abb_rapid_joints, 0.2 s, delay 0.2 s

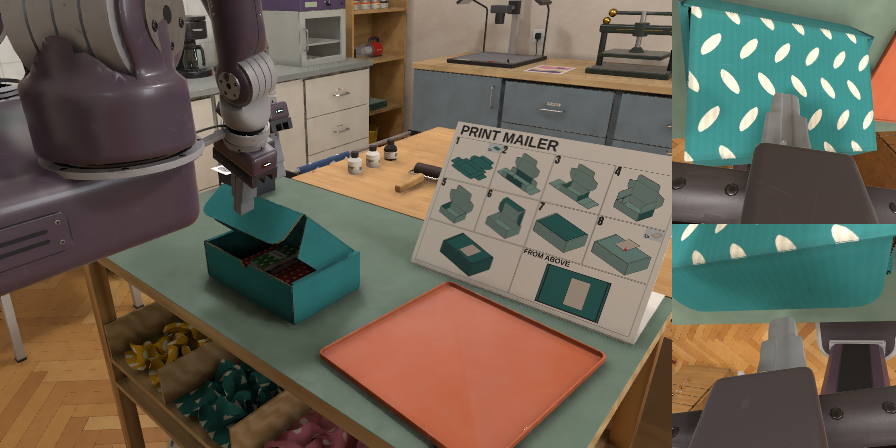R joints -31 19 53 96 112 13 -79, 350 37 203, 13 31 -94, 0 -95 -32, 0. L joints -3 46 20 88 32 29 -26, 486 108 207, 0 -26 -97, -2 -97 26, 0. Torso joints 883. Base. Camera -140 -610 524, 67 61 -41, 67 -74 -2
T_ROB_R: MoveAbsJ [-30.9,19.4,52.7,96.5,112.3,12.7,-78.9], vmax, fine, tool0;
T_ROB_R: g_MoveTo 0.0;
T_ROB_L: MoveAbsJ [-3.2,45.9,19.8,88.0,32.0,29.1,-26.1], vmax, fine, tool0;
T_ROB_L: g_MoveTo 0.0;
Set_torso [883.4];
Set_base [0.0,0.0,0.0];

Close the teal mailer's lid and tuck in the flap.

T_ROB_R: MoveAbsJ [-30.5,21.0,56.6,91.4,114.2,12.8,-80.7], vmax, fine, tool0;
T_ROB_L: MoveAbsJ [-3.3,45.6,22.7,89.2,35.9,26.2,-30.9], vmax, fine, tool0;
Set_base [0.0,-0.1,0.0];
